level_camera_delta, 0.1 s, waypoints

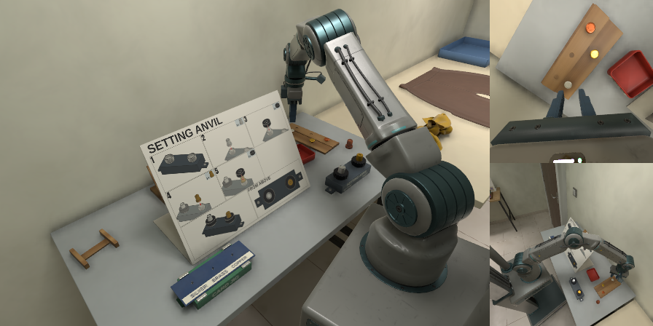R 157 568 1059, 0 100 -1, -6 -1 -100, 28. Base. Camera 647, -1 59 81, 100 2 0

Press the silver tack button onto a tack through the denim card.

R499516506502493500500 B500500500
